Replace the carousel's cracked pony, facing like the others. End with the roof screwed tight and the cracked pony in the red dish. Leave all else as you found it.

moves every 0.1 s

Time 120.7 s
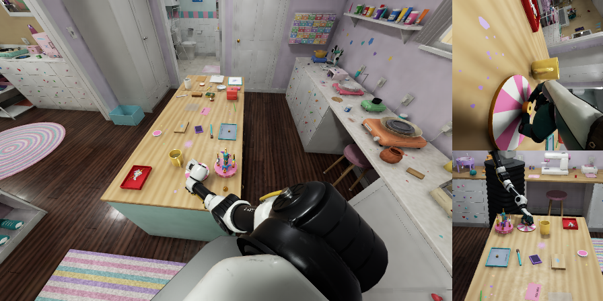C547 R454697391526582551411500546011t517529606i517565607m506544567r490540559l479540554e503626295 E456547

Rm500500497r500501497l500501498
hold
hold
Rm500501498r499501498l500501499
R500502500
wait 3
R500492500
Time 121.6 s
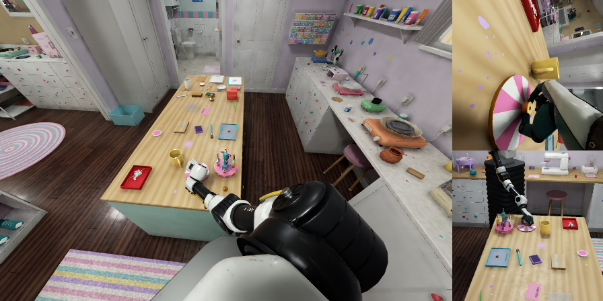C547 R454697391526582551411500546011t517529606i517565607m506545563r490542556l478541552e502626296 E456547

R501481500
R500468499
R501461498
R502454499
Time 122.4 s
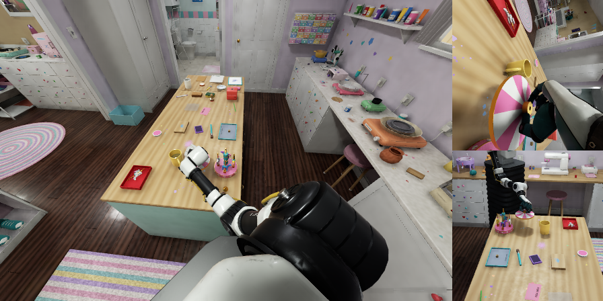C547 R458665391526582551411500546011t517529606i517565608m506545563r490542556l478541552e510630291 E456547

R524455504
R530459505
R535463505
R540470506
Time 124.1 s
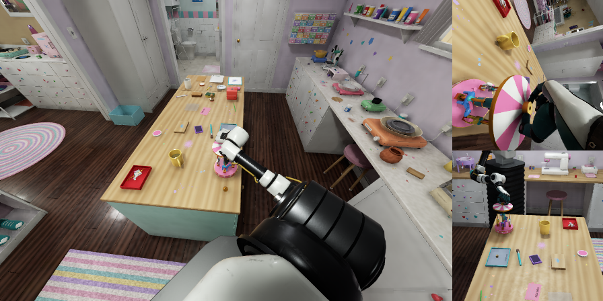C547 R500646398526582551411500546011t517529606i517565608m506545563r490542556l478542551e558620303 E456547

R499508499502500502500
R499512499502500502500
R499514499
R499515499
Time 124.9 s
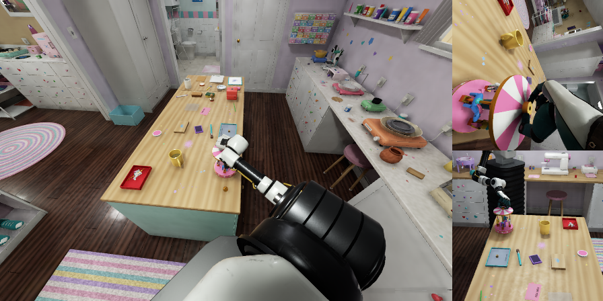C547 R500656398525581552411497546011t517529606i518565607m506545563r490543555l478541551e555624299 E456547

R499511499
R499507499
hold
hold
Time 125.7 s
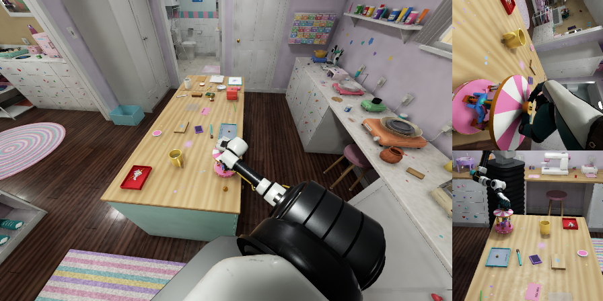C547 R500659399525581553411497546013t517528606i518566608m506545563r490543555l478541551e554625298 E456547

Rt499495500i499505500
Rt499492502i499507500m500499505r500499504l501499504
Rt499496500i499505500m500500506l500499503
Ri500502500m500500506r500498507l501498505
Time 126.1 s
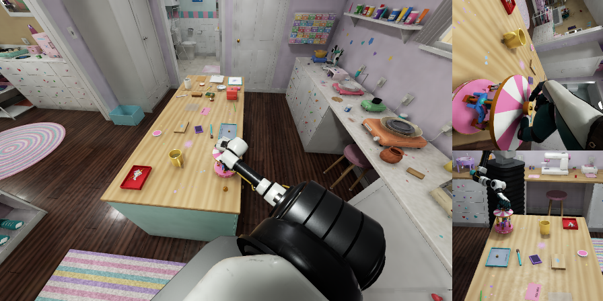C547 R500659399525581552411497546023t516521607i516573608m506544568r490541559l478540554e554625298 E456547

R499499499t500497499i500505500m500500506r500499503l500499503
R499490499t499489508i499509508m500499505r500500502
R499481499r500500502l500500502
R500479499i499507507
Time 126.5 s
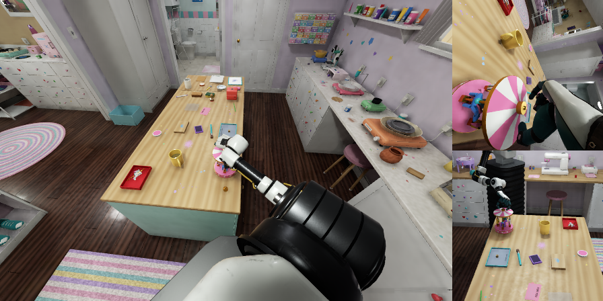C547 R499654398525581553411497546037t515511614i515582615m506543574r490541563l478539557e555624299 E456547

R500482499t499497503r500500502l501500502
R499489499r500500502l501500502
Rt500499501r500500502
R499500500
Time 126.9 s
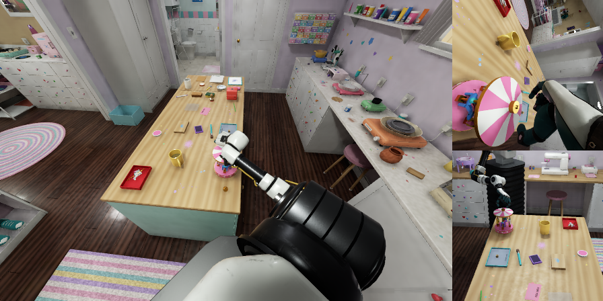C547 R499650398525581552411497546040t515509616i515585617m506543574r490541566l479539559e557622301 E456547

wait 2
Ri500501501m500500501
Rt501495504i501506505m499501512
Rt501488507i504513507m498514534
Rt497483506i507517505m499537546
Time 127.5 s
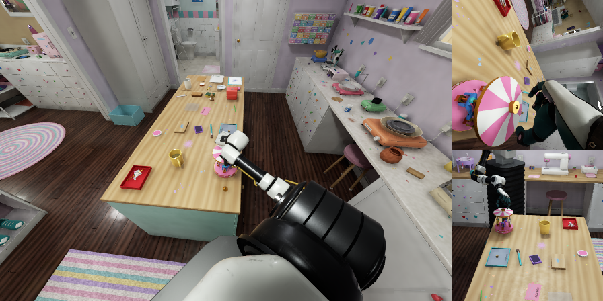C547 R500650399525581553411497546051t516503620i516593622m505545590r490541566l479539559e557622301 E456547

Rt500485503i506513502m501557536
Rt502492500i505506500m502543517
Rt501496499m501527502
Ri501500500m500511499
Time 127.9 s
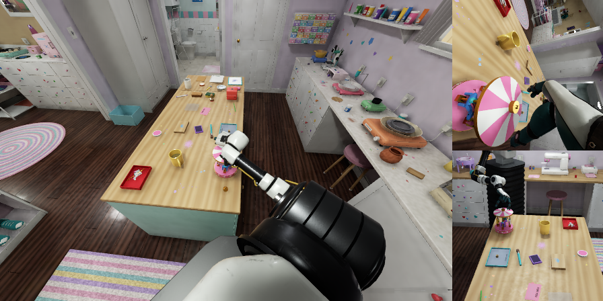C547 R500650399525581553411497546096t516489623i523605624m506600626r490541566l479539559e557622301 E456547

Rt499499500
Rm500503500
hold
hold
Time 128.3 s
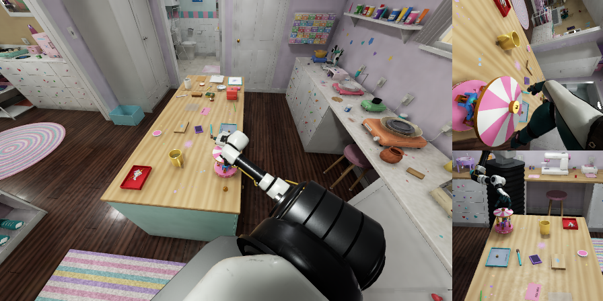C547 R500650399525581553411497546096t515488623i524606624m506606625r490541566l479539559e557622301 E456547

R499490489495497500500t500507501i500490501m500493500
R499481476490493501500t500512501i500484501m500488500
R499486462487491501500t500513501i500486501m500488500
R499501452485489501500t500513500i500488500m500488500
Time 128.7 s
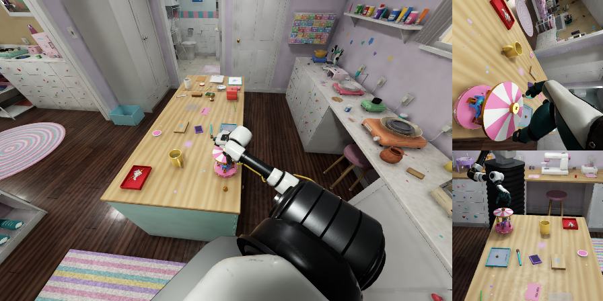C547 R499645390520587545408501539079t515499624i524591625m506596625r490541566l479539559e566616304 E456547

R498515449484488501500t500513500i500488500m500488500
R498525451483488501500t500513500i500489500m500488500
R498535456483488502500t500505500i500495500m500489500
R498541463484488503500t500503500i500497500m500495500
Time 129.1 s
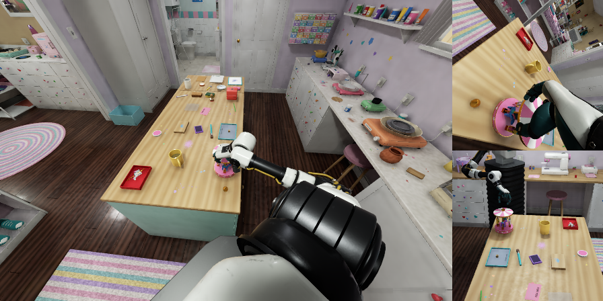C547 R498654370513595528403507522052t515513624i523578626m506581625r490541566l479539559e577609302 E456547

R498547470484488504500t500503500m500496500
R499551477485487505500t500499500m500499500
R500552486486488505500t500505499i500497499m500496499
R500550492488489505500t500501500i500499500m500499500
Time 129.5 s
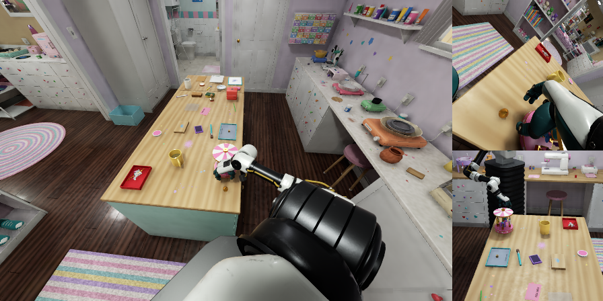C547 R498675360504600509400503504047t515514624i523576625m506577625r490541566l479539559e572615298 E456547

R499541496491492504500t500507500i500497500m500497500r500500499l500500499
R499530498495495502500t500500501i500502500m500501500r500499500l500500501
R499516499498498501500t500499500l500500501
Rr500500501
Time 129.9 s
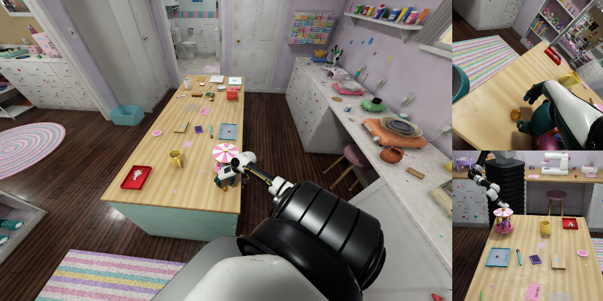C547 R498688358499600500400499496044t515517625i523577625m506576625r490540566l479539560e564620298 E456547

hold
R500501500
Rl500500499
hold
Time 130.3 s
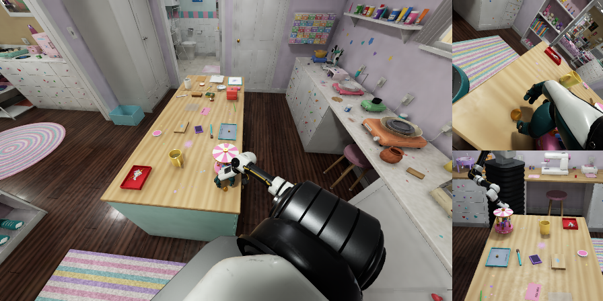C547 R498688358499600500400499496046t515516624i524577625m506577625r490540566l478539560e564620298 E456547

R499505499t500503500
R500514499500499499500t500508499i500497500m500497499r500500498l501500499
R501521500t500505500i500496500m500496500r500500499l501500500
R501521500t500504500i500496500r500500501
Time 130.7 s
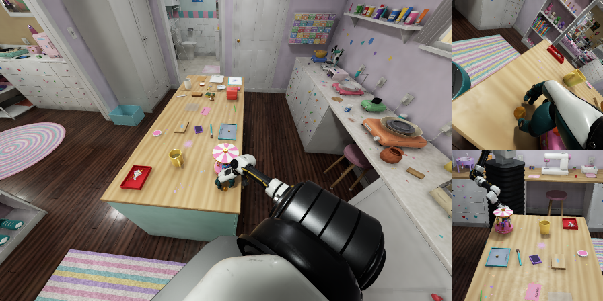C547 R498694358500600500400500495037t515522624i523574625m506574625r490540565l479539559e561622297 E456547

R500517500t500502501i500496501m500497501r500500501l500500501
R499513499t500499500i500499500m500499500
R499509499t500504500i500498500m500498500r500500499l500500499
Rt500501500i500498500m500498500r500500499l500499500
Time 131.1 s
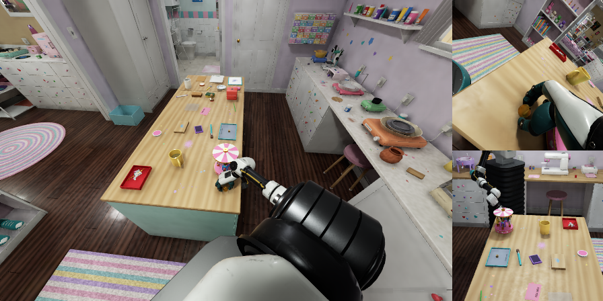C547 R498698358500600500400500495033t515524624i523572625m506572625r490540566l479539559e558624297 E456547

Rt500506499i500496499m500497499l500500499
Rt501511498i500493499m500494499r500500497l500500498
Rt500504500i500495500m500496500r500500501l500500501
Rt499498501i500500501m500497501l500500501
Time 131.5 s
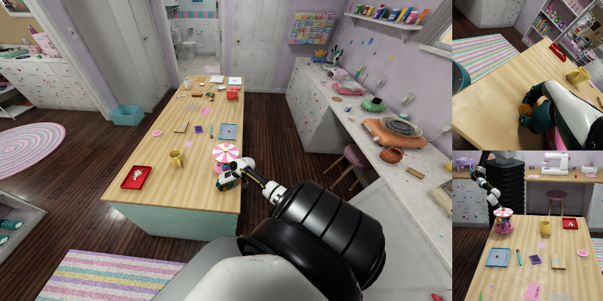C547 R498698358500600500400500495023t515529624i524567625m506567625r490540565l478539559e558624297 E456547

Rt500499500m500501500r500500502
Rt501508498i500498499m500499499r500501498l501501499
Rt501513497i499494498m500495498r500500497l501500497
Rt500508498i499495499m500496499r500500497l501500497
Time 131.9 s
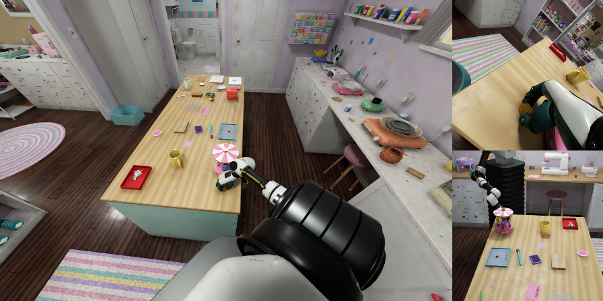C547 R498698358500600500400500495021t516531624i524567625m506566624r490540564l479539557e558624297 E456547

Rt500507498i499494499m500495499r500500497
Rt500508498i499493499r500500497l501500498
Rr500500497l501500498
Rt501509498r500500497l500500498
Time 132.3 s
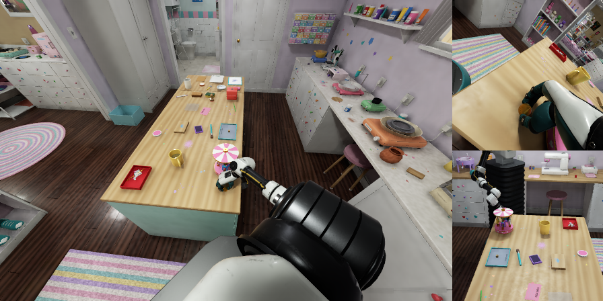C547 R498698358500600500400500495020t515530624i523566625m506566625r490540560l479539555e558624297 E456547

Rl500500498
R500499499r500501497l500500498
R500489500
R499477500500499500500
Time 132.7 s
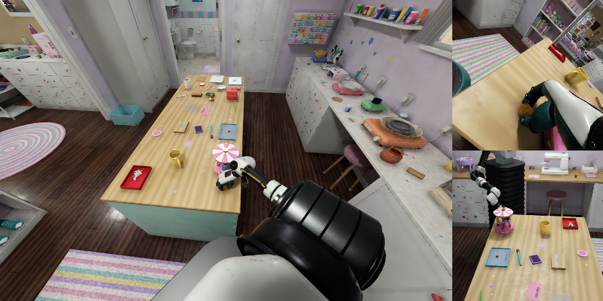C547 R498695359500600500400500495020t515530624i523566626m506566625r491541557l479539553e559624297 E456547

R499464502500497500500r499501499l500501499
R500455505500495500500
R500449511500494500500t501511497m500495498l500501499
R500450515500493499500t501512497i499493498r500501499l500501499
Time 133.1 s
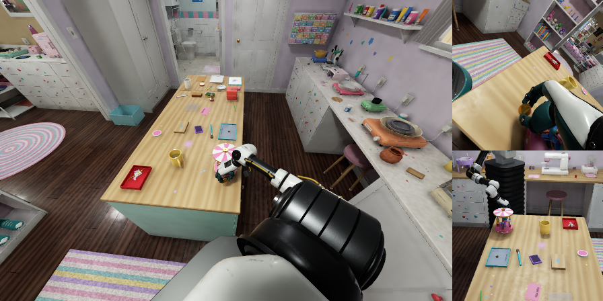C547 R498676362500600500401500488020t515531624i523566626m506565625r490542557l478541552e567616302 E456547

R499452521500493500500t501514496i499492498m500494498
R499454526500494500500m500493498r500502499l500501499
R499457531500494500500t501514496
R499460535500494500500
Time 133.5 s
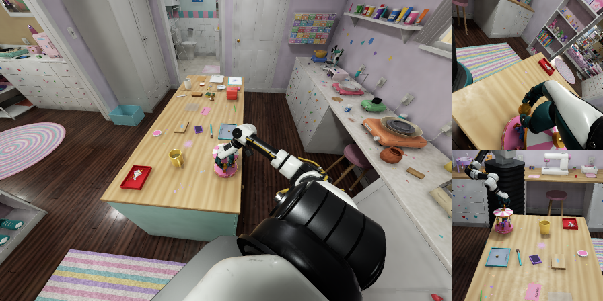C547 R498657373500600501402500479020t515531624i523566625m506565625r490543556l478542550e566607314 E456547

R499465540500494500500
R499470543500494500500
R499478543500494500500
R499487539500495499500
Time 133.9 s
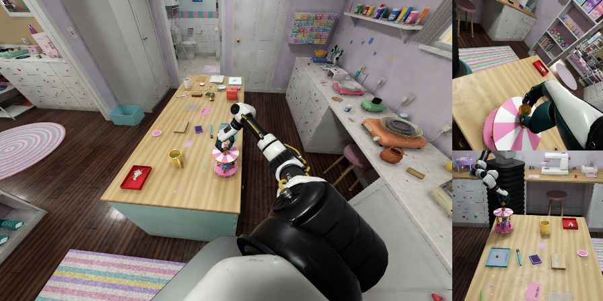C547 R498646391499600500404500470020t515531624i523566626m506565625r490543556l478542550e551604325 E456547

R499500526500496499500
R499509512
R500510503
hold
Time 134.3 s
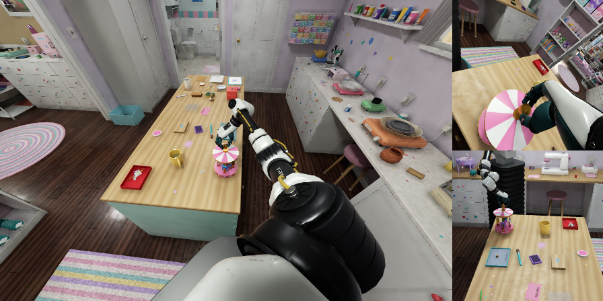C547 R498648396500600500405500468020t515531624i523566626m506565625r490543556l478542550e539601330 E456547

hold
hold
hold
R501503500
R502504501
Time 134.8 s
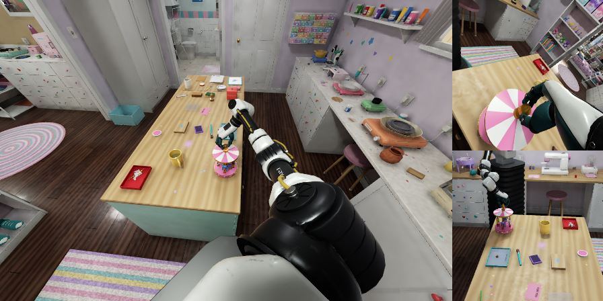C547 R499649396500600500405501468020t515531624i523566626m506565625r490543556l478542550e539601330 E456547

R501505500
R500505500
R500506499
R500505499
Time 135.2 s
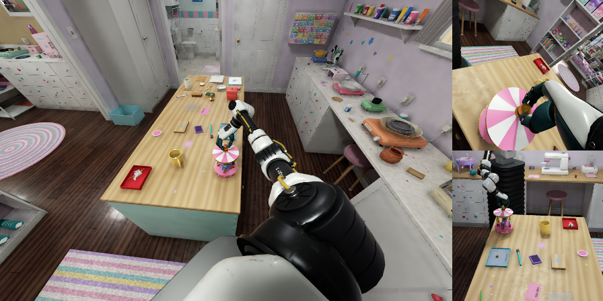C547 R499651397500600500405500468020t515531624i524566626m506565625r490543556l478542550e538601331 E456547

R500503499500500500500
hold
hold
R500502500500519500500
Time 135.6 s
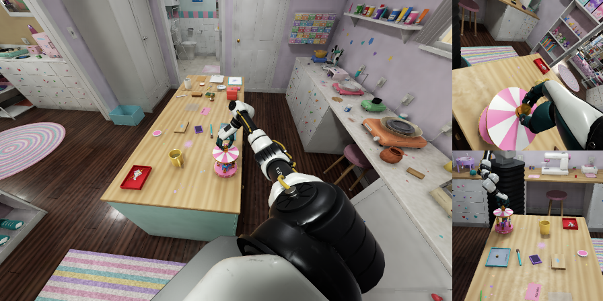C547 R499651397500600500405500468020t515531624i524566626m506565625r490543556l478542550e538601331 E456547

R500502500500538499500
R501502499500545500500
R500501499501545500500
R499501499501545500500
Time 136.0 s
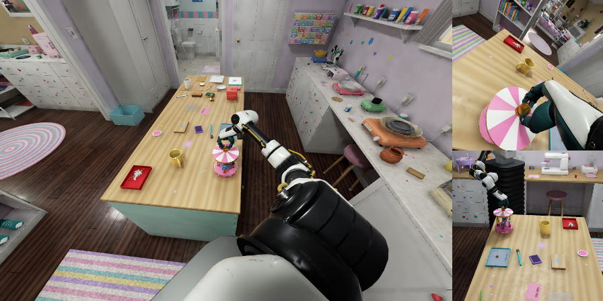C547 R499651397501600500403501524019t515531624i524566626m506564625r490543556l478542550e556606322 E456547

R498502500501544500500
R499501500501544501500
R499501500501546500500
R499501500500548500500
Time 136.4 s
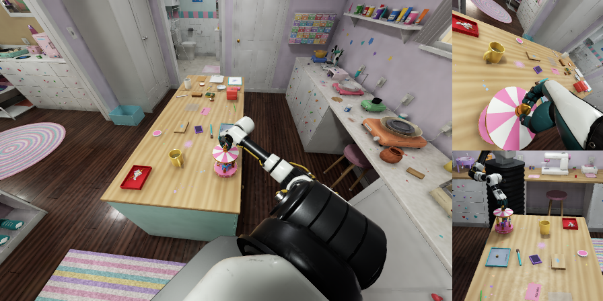C547 R499651397500600500442500581019t515531624i524566626m506564624r490543556l478542550e560613313 E456547

R498502500500551500500
R499502501501553499500
R499502500501555499500
R499502500500555499500
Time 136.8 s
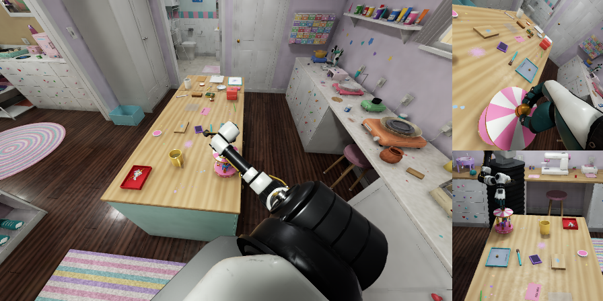C547 R499651397499600500503500600019t515530624i524565625m506563624r490543556l478542550e542623307 E456547

R499502500500556499500t503515495m500496498
R499502500500556499500
R499502499500556499500
R500501499500556499500
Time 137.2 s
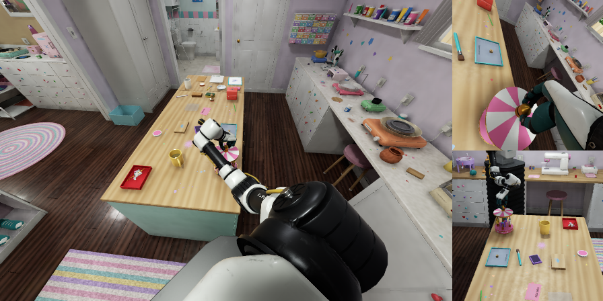C547 R499651397499600500579501562019t514530624i523565625m506563624r490543556l478542550e519622310 E456547

R500501500499555499500
R500501500499554499500
R500501499499544498500
R500501498500524498500
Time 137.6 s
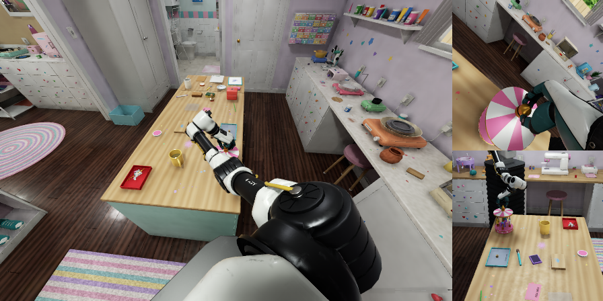C547 R499651397500600500600500500019t514530624i523565625m506564624r490543556l478542550e503608321 E456547

R501500499500508499500
hold
hold
Rt505516496
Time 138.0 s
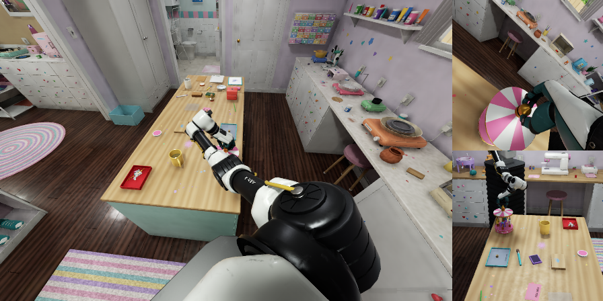C547 R499651396500600500600500497019t514530624i523565625m506564624r490543556l478542550e502606322 E456547

R501501499t504513497i499495498m500497499
R501501499500499500500t501505499i500498499m500499499
R501501499500497500500t500499500i500501500m500501500
R501501500500495500500t500497500i500503500m500503500
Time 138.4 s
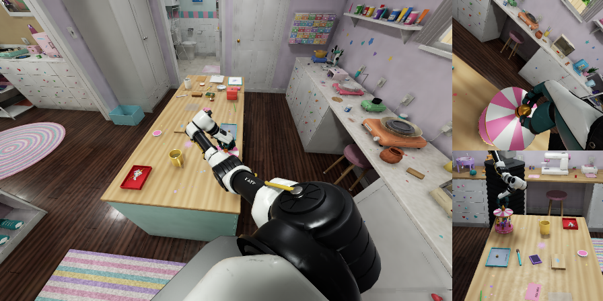C547 R499652396500600500600500500022t514528624i524566625m506564624r490543556l478542550e502607321 E456547

R501500500500491500500t500497499i500504500m500504500
R501501499500475500500
R500500499500458500500t500499500
R500500498500447500500
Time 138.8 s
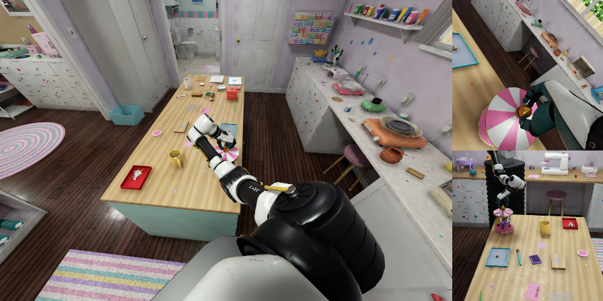C547 R499652397500600499591500541029t514525624i524569625m506568624r490543556l478542550e508615316 E456547

R500500499500443500500
R500501499500442500500t500501500
R500500499501442501500
R499500499501442501500
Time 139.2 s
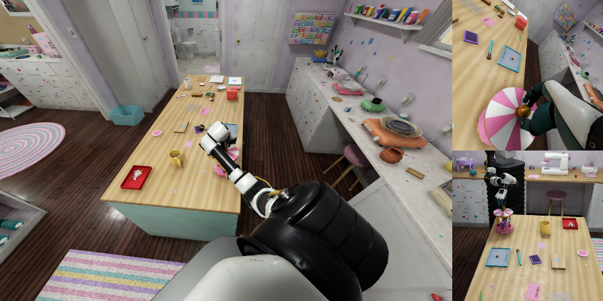C547 R499652397501600500532500595029t514524624i524569625m506568624r490543556l478542550e529625307 E456547

R499500499500443501500
R499500499500443501500
R498500499500444501500t501500500i500501500m500501500r500498504l500499503
R498500499500448501500t501499500m500501501r500499503
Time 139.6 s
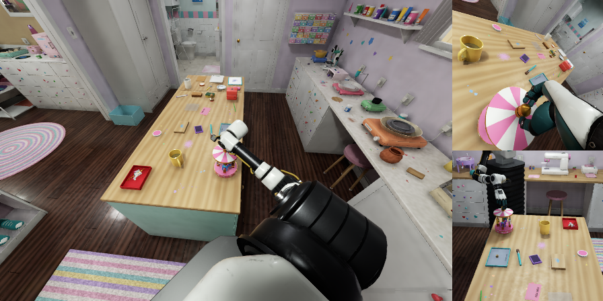C547 R498652396501600500454500589029t514525624i524570625m506569624r490542558l478541552e552619309 E456547

R499500500499452501500m500502501r500498507l501498506
R500501500499456501500t501499500r500499504l501499503
R499500500499456501500r500500504
R499500500499456501500r500500502l500500502
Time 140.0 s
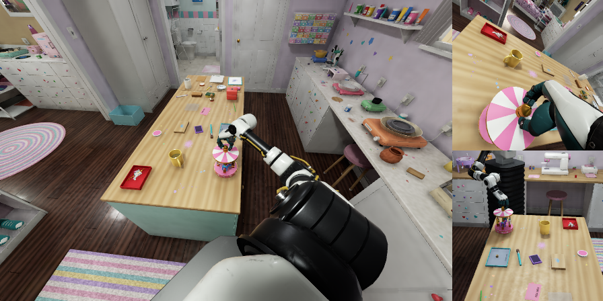C547 R499652396502600500410501543031t515524624i524570625m506570625r490541563l478540556e559609317 E456547

R500499500499455501500t500504500i500496500m500496500r500499504l500499504
R500500500499455501500r500499503
R499499499500457501500i500496500m500496500
R498499498500473501500t500503500i500496500m500496500
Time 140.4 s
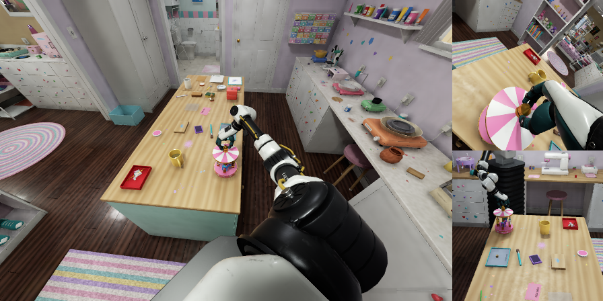C547 R499651396500600500401500485024t515527624i524567625m506566625r490540566l478539560e546604326 E456547

Ri500501500m500496500
R500500498500501500500t500498500m500496500
R500500499500507500500t500503499i500498499m500499499
R500501500500522499500t501509498i499494499m500497498r500500497l501501498
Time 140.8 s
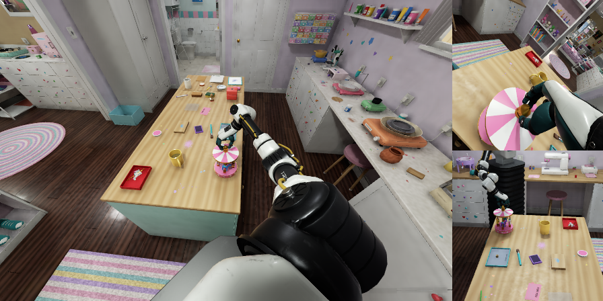C547 R499651396500600500401500489023t515527624i524566625m506564625r490540566l478539560e545604327 E456547

R500501500500537499500t501508498i500495499
R500501499500544500500r500500497l501501497
R499500498501544501500t501508498i499495499m500497499r500500497
R499500498501543501500t502510498i499494499m500496499r500500497l501500498
